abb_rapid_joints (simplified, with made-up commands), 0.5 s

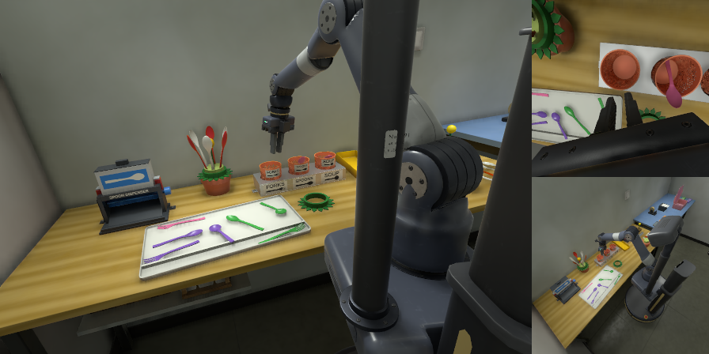R joints -23 45 65 9 64 -16, 567 250 168, 3 17 -99, 58 -81 -12, 17. Torso joints 468. Base. Camera -375 298 468, 92 0 -39, -4 -99 -9
MoveAbsJ [-23.0,45.4,65.3,9.2,64.0,-15.6], v10, fine, tool0;
g_MoveTo 17.1;
Set_torso [468.4];
Set_base [0.0,0.0,0.0];

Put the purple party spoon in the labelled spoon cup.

MoveAbsJ [-28.5,41.1,75.6,15.9,51.5,-28.9], v150, fine, tool0;
